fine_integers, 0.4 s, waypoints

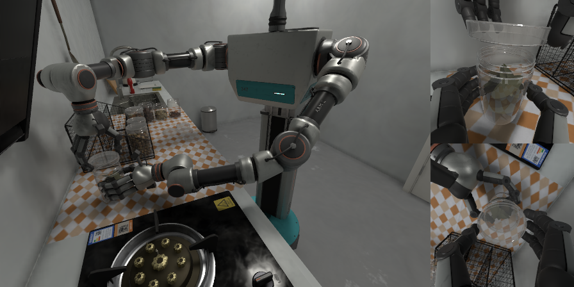R 703 -232 156, 0 0 -100, 100 -1 0, 81, tips 0 -49 145, 23 45 147, 0 49 147, -23 41 147. L 700 -225 64, 65 -74 -16, -75 -66 0, 75, tips 0 48 145, 23 -45 146, 0 -45 146, -23 -45 146. Base. Camera 873 390 463, -66 -59 -46, -65 76 -4
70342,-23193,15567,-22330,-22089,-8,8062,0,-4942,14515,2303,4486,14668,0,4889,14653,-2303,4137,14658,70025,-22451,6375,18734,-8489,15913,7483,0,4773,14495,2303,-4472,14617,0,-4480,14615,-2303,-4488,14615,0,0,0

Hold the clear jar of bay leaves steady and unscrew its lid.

70344,-23193,15570,-22329,-22090,-8,6569,0,-1759,14026,2303,2652,14485,0,2737,14463,-2303,2686,14488,70013,-22454,6367,18730,-8498,15908,6002,0,1719,13929,2303,-2821,14480,0,-2829,14479,-2303,-2838,14479,-4,-5,0
